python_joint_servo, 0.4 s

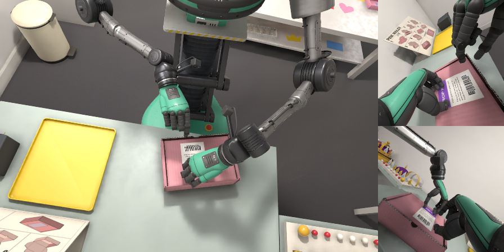R joints -8 37 -38 134 150 39 -128, 395 -44 886, 55 23 -80, 75 29 60, 13, tips 15 27 124, 16 67 125, 6 44 74, -10 41 66, -21 39 59. L joints 45 26 -50 91 61 -66 -26, 498 9 845, 1 0 -100, -36 93 0, 34, tips 15 -22 124, 21 -72 125, 4 -72 126, -12 -72 122, -28 -74 109. Torso joints 278. Base. Camera 680 -75 1524, -43 7 -90, -6 99 10
right.servo_j([-0.142, 0.645, -0.661, 2.347, 2.615, 0.680, -2.241])
right.gripper.move(0.013)
right.move_thumb(0.015, 0.027, 0.124)
right.move_index(0.016, 0.067, 0.125)
right.move_middle(0.006, 0.044, 0.074)
right.move_ring(-0.010, 0.041, 0.066)
right.move_little(-0.021, 0.039, 0.059)
left.servo_j([0.787, 0.449, -0.866, 1.591, 1.061, -1.152, -0.458])
left.gripper.move(0.034)
left.move_thumb(0.015, -0.022, 0.124)
left.move_index(0.021, -0.072, 0.125)
left.move_middle(0.004, -0.072, 0.126)
left.move_ring(-0.012, -0.072, 0.122)
left.move_little(-0.028, -0.074, 0.109)
torso.move(0.278)
base.move(0.000, 0.000, 0.000)

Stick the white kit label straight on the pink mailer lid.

right.servo_j([-0.011, 0.755, -0.693, 2.375, 2.861, 0.748, -2.328])
right.move_thumb(0.015, 0.028, 0.124)
right.move_little(-0.021, 0.040, 0.059)
left.servo_j([0.787, 0.449, -0.868, 1.585, 1.062, -1.156, -0.461])
left.gripper.move(0.035)
left.move_thumb(0.016, -0.022, 0.124)
left.move_middle(0.004, -0.073, 0.127)
left.move_ring(-0.012, -0.073, 0.122)
left.move_little(-0.027, -0.074, 0.109)
